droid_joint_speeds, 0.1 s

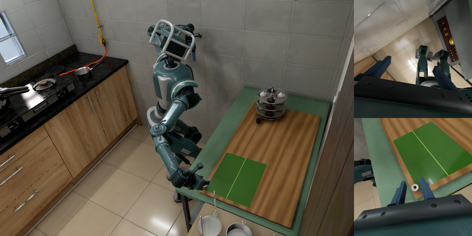R joints 100 141 -96 57 -54 101 -107, -26 -674 78, 63 32 -71, 46 -89 0, 35. L joints 14 117 20 132 133 -95 46, 251 299 267, 0 0 -100, 0 -100 0, 110. Torso joints 292. Base. Camera -265 -1489 1143, 15 78 -61, 95 -27 -12

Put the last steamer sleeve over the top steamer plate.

[0.06, -0.01, -0.07, -0.04, -0.03, -0.03, -0.05, 0.68, 0.00, 0.01, 0.01, 0.00, 0.01, 0.00, 0.00, 0.00, -0.001, 0.000, 0.000, 0.00]
